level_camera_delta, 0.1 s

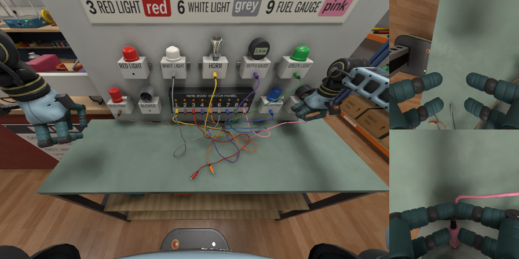R 482 399 423, 0 100 4, -100 0 2, 0, tips 19 -5 108, 19 7 108, -19 11 108, -19 -11 108. L -327 281 231, 0 100 0, -27 0 96, 25, tips 19 21 109, 19 -21 109, -19 -21 109, -19 21 109. Base. Head 0 48. Camera 503, 0 74 67, 100 0 0

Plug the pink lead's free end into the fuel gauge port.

R500500502500500500500t500511491i500484486m500483487r500517486 L500500501500500500501t500501500i500500500m500500500r500501500 B500500500 E500500
